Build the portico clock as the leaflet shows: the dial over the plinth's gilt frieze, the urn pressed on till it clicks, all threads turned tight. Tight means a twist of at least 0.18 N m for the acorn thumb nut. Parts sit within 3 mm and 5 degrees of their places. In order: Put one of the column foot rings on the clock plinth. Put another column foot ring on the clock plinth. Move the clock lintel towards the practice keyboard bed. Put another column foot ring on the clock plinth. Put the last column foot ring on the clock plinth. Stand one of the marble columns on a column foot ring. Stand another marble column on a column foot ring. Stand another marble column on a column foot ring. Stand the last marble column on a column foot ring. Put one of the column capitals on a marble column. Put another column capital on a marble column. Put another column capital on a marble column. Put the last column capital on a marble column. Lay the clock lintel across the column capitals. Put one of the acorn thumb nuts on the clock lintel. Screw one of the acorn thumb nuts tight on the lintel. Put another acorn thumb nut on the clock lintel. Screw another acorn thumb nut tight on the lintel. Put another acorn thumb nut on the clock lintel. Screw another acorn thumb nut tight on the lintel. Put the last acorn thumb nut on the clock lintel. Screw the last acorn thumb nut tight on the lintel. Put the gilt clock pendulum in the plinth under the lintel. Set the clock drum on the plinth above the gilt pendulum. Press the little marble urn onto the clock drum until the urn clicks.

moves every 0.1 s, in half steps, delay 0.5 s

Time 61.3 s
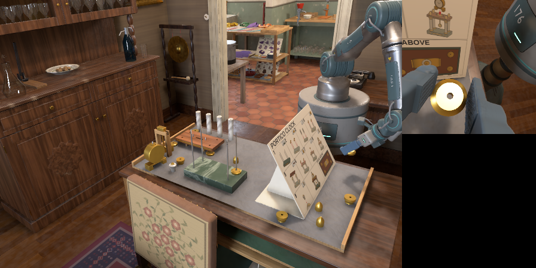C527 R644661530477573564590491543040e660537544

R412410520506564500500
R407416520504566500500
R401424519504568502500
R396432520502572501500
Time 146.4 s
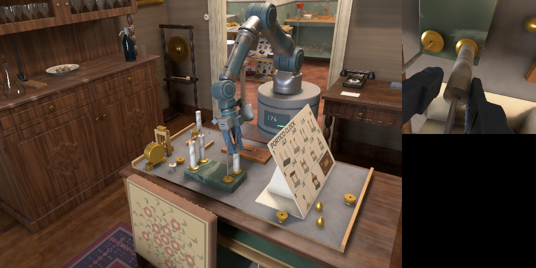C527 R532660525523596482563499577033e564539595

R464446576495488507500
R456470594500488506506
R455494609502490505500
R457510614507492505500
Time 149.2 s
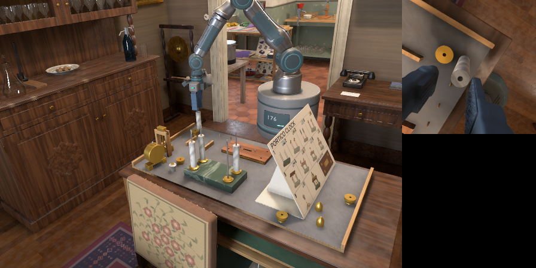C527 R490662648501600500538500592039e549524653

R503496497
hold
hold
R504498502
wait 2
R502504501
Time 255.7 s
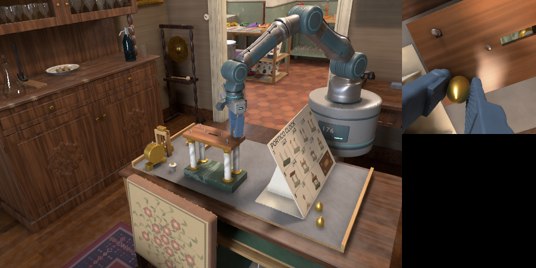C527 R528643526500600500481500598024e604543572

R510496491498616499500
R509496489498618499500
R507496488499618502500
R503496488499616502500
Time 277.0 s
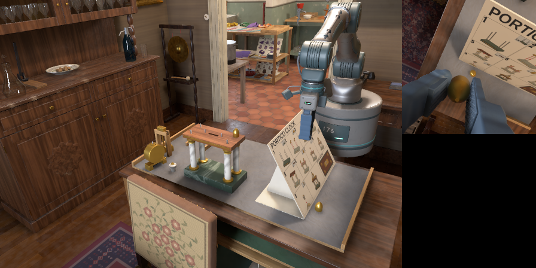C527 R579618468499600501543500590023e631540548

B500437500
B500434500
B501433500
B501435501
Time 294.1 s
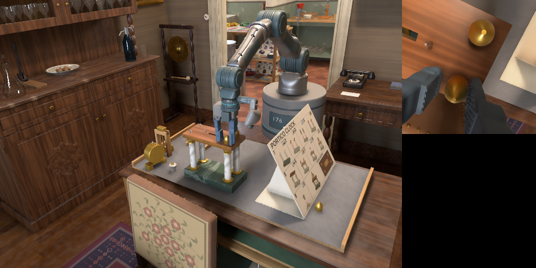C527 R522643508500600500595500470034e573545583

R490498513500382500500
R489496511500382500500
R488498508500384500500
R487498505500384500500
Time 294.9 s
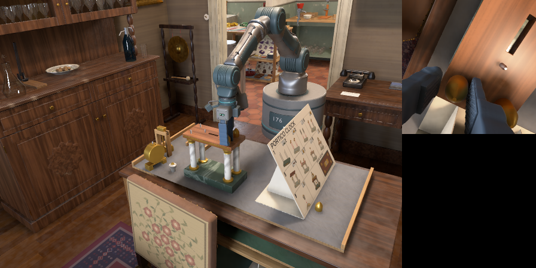C527 R519643513501600500521500598034e571543585

R500498496500464500500
R503496499500486500478
R504496502499498502500
hold
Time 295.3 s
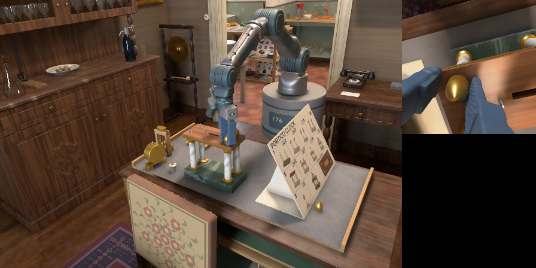C527 R517643513501600500446500584034e570545585

hold
hold
hold
hold
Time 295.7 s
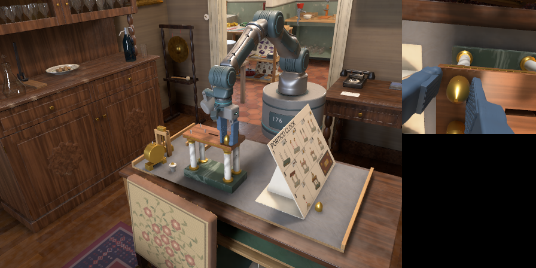C527 R516643512500600500433500574032e570546584

hold
R506496502498524499500
R507496505498550499500
R511498505500580500500
R513498505500602500500
R514498502500614500500
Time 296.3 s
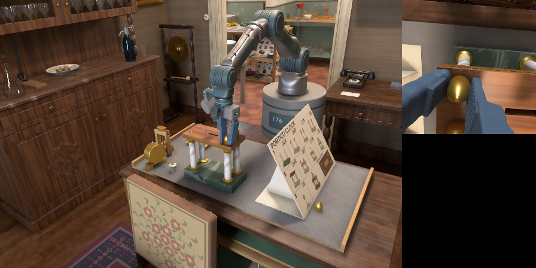C527 R517643512500600500433500574024e570546584

R515498500499616497500
R514498497498616499500
R512498496498616499500
R511498494500618500500
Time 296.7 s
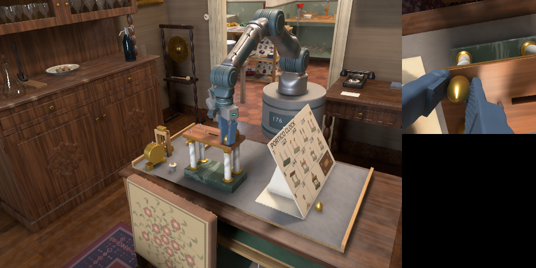C527 R518643512500600500469500595024e571545585

R509498493498618499500
R508498492498616499500
R504498491498616499500
R502498490500616500500
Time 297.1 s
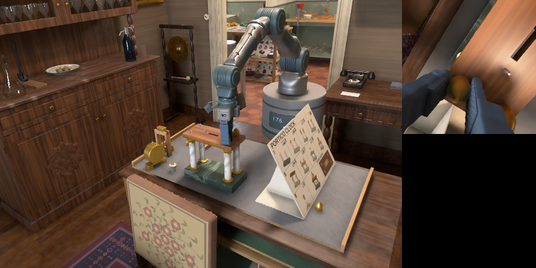C527 R520643512500600500549500587024e572544584

R499498491500618500500
R498498490500618500500
R497498492500616500500
R493498495499616502500
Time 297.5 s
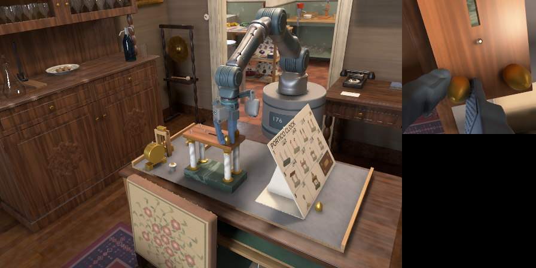C527 R522643510500600500597500522024e572545583

R493498497499616502500
R492498499499618502500
R491498501500618500500
R490498504500616500500
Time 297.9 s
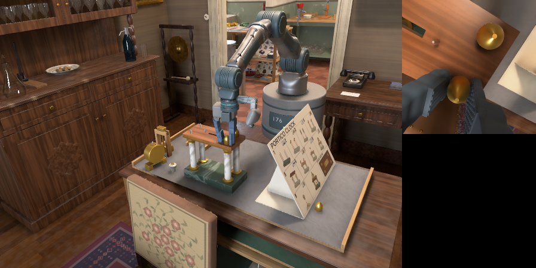C527 R521643508501600501582500442024e571548582

R491498507500616500500
R492498508502618501500
R494498510502618501500
R495498511502616501500
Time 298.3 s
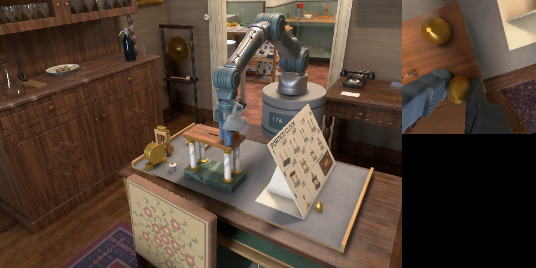C527 R519643506500600500512500401024e570549581

R497498512502616501500
R501498513502616501500
R503498514500614500500
R504498512500594500500
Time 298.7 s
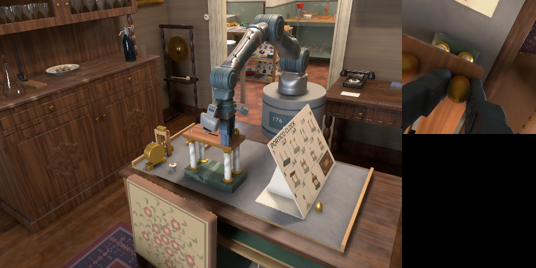C527 R516643507501600500434500424024e569550582

R505498509500568500511
R504498506501538498500
hold
hold
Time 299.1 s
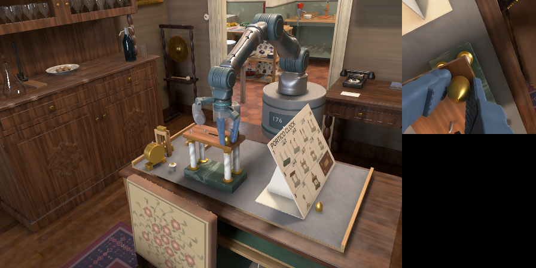C527 R515643509500600500400500497024e569548583

R504496502500494500500
R500496500500476500500
R497496497500450500500
R497498492499420502500
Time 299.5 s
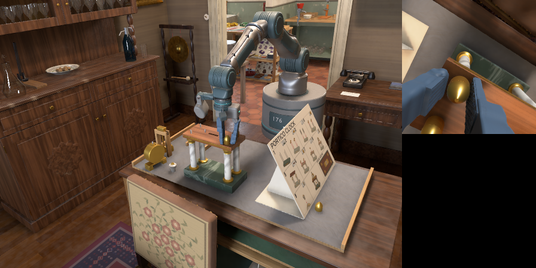C527 R516643511500600500408500539035e569547583

R500498489499396502500
R505498489500386500500
R507496488500384500500
R509498489500382500500
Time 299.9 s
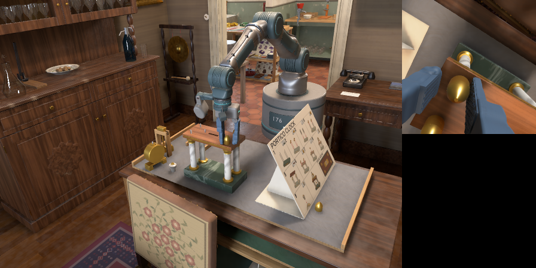C527 R516643510501600500404501529035e569548583

R512498492498382499500
R515496495498382499500
R516496498498384499500
R517496501500384500500
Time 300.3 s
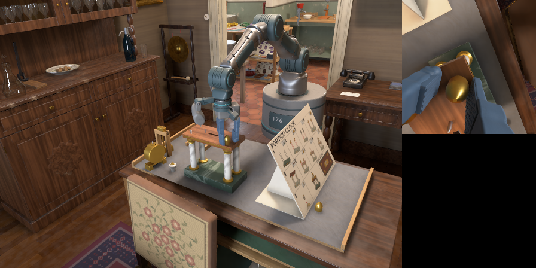C527 R515643508500600501409501458035e569551581

R516498502500384500500
R515498506500382500500
R513498510498382499500
R512496512498382499500
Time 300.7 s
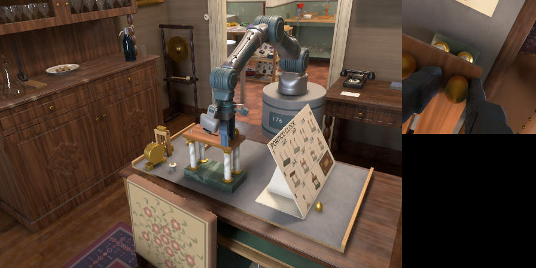C527 R518643506500600500472500404035e570550581

R512496514500384500500
R508498516500384500500
R506498518500384500500
R501496518500382500500
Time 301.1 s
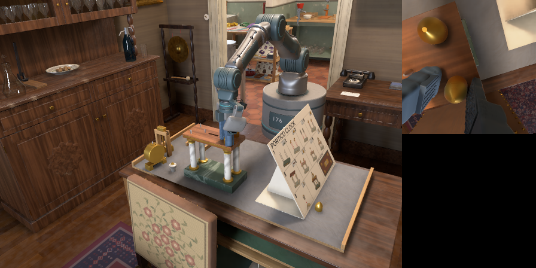C527 R521643506500600501552500415035e572548581

R498496516500382500500
R496498516500384500500
R492498514500388500500
R492498510500406500500
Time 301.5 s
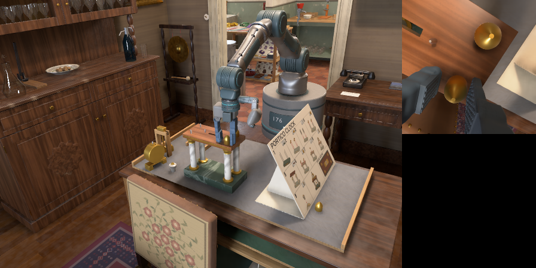C527 R522643509500600500598500481035e573545583

R492498503500430500500
R497498501500462500500
R499496502500486500477
hold
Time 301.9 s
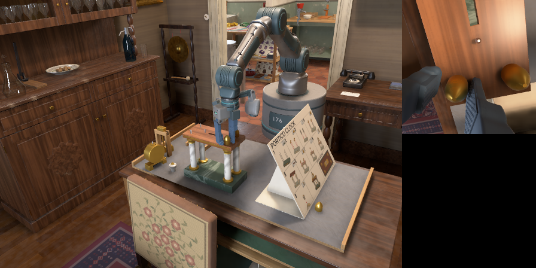C527 R522643511500600500580500560035e572543585

hold
hold
hold
hold
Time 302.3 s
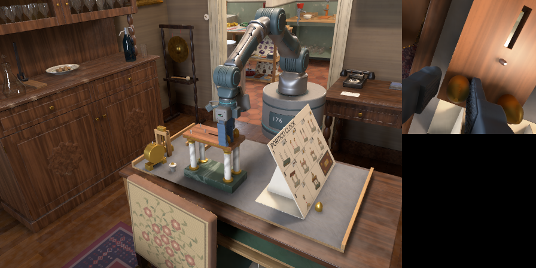C527 R520643512501600500548500588035e571544585

hold
hold
hold
hold
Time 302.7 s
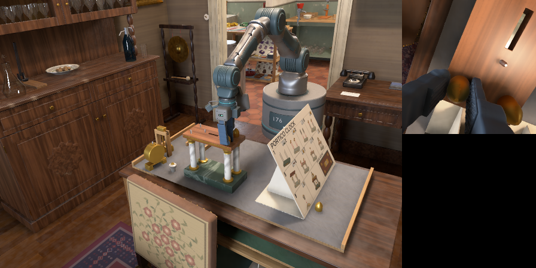C527 R520643512501600500548499588025e571544584

R500498500
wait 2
R503498499499522502500
R506498496499548502500
R507498494499578502500
R508498492500598500500
R506498490500610500500
R505498489499612502500
R503498488497612501500
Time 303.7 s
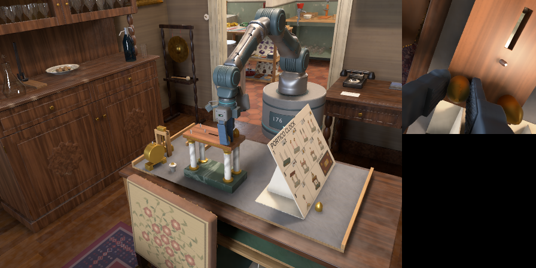C527 R520643512501600501556499583024e572544584

R500496489497612501500
R498496490498612499500
R498496490500612500500
R495496491500612500500
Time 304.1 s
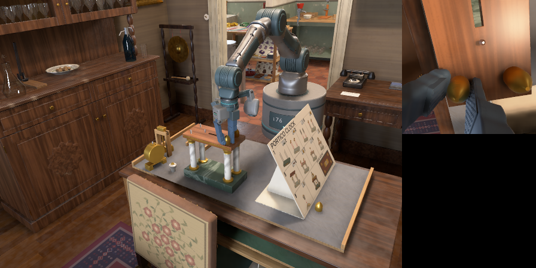C527 R522643510500600501596499528024e572545583

R494496493499610502500
R493496497499602502500
R494496498499592502500
R494498500500584500500
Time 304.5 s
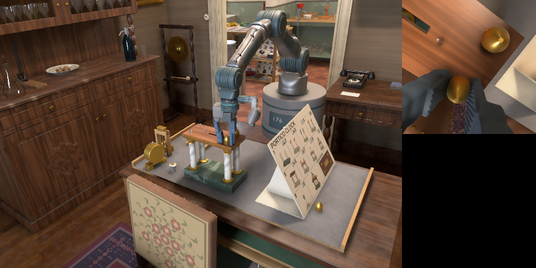C527 R521643508501600501587500451024e572547582

R496498500500576500500
R493498501500572500500
R495496502500570500500
R496496505500568500500
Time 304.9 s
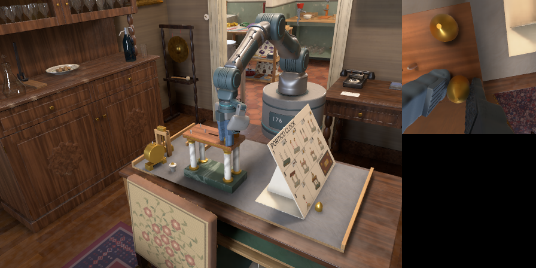C527 R519643506500600500530500405025e571549581

R496498505500568500500
R496498505500566500500
R495498507502562501500
R497498507502558501500
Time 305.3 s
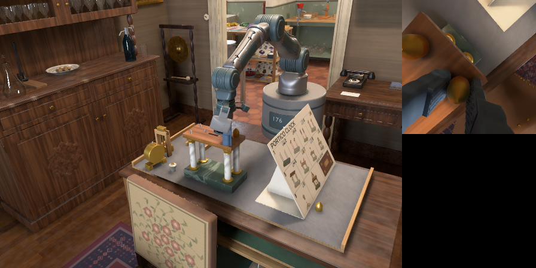C527 R518643506501600500478500403025e570550581

R497496507500556500500
R497496507499554502500
R499496508500546500500
R501496507500528500500
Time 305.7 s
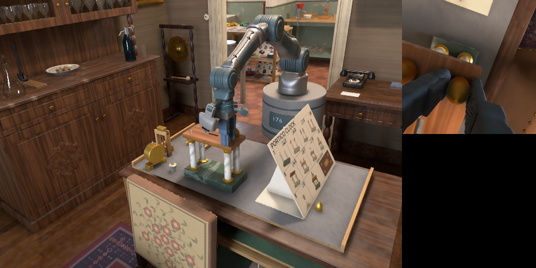C527 R517643507501600500436500423024e569550581

hold
hold
R503496503502502501510
R503496503501502498509
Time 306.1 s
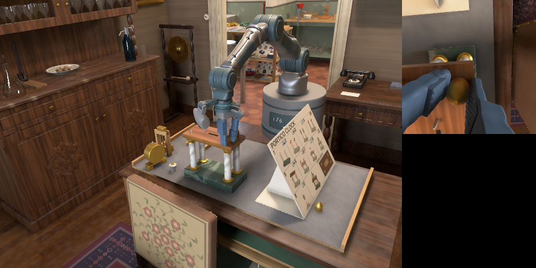C527 R516643507500600500412500453025e569550582

R503496503501500498500
hold
R504498502
hold
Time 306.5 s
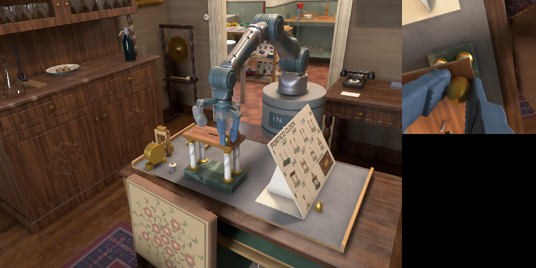C527 R516643508500600500408500460024e569549582

hold
hold
hold
R502494501
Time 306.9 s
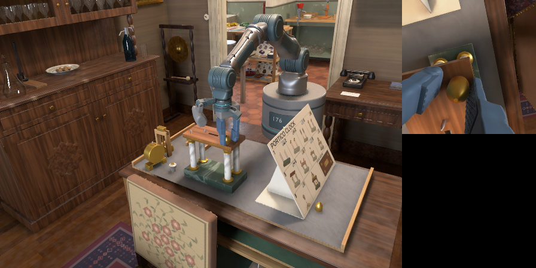C527 R516643508500600500408500460034e569550582

R502490501
R499478502
R500464500
R504444495
R515432489499498502500
R534428480499494502500
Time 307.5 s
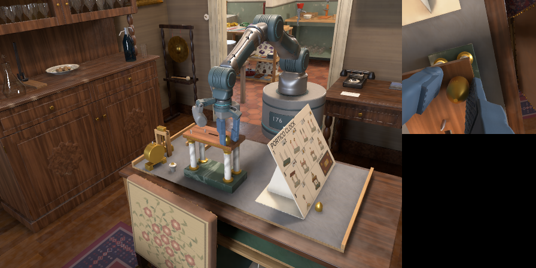C527 R516643508501600500408501460034e569550582

R556432469500490500500
R577448456500484500500
R594462446500478500500
R606480442500470500500
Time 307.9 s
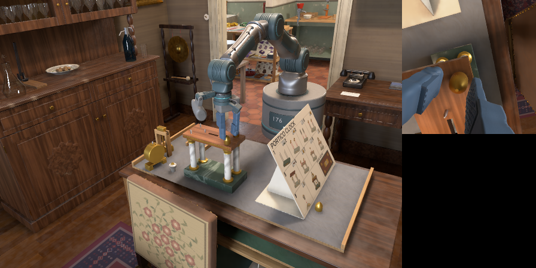C527 R516633506500600500408500460034e570547583

R611492442500466500500
R611506447501464498500
R608518448501464498500
R603532450501468498500
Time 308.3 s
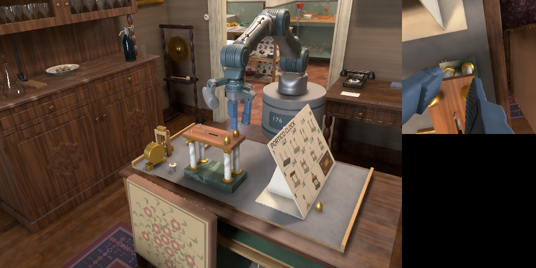C527 R531622498500600500413500450034e578545580

R599548455500474500500
R590566460500480500500
R582578465499484497500
R571588469499488497500
